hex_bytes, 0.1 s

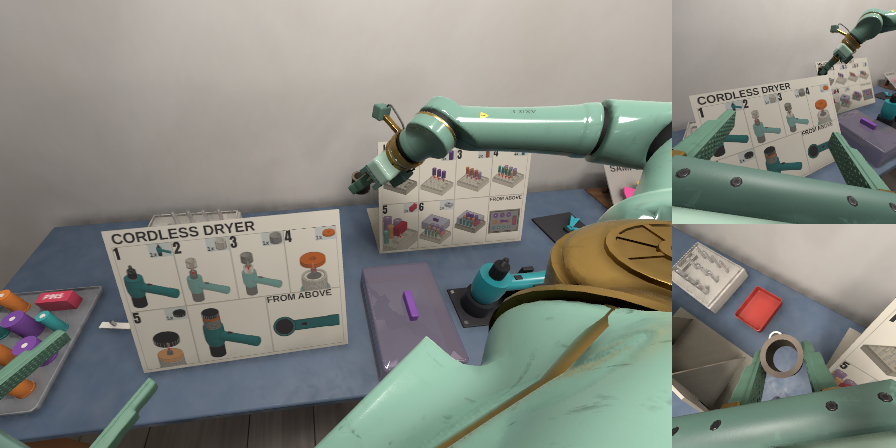R 55 371 495, -49 78 39, 62 -1 79, 41. L -263 335 108, 33 13 93, 91 23 -36, 110. Base. Camera 625, 0 71 70, 100 0 0

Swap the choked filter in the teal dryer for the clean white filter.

800800800800800800FD58008008008008008000007F97D6868
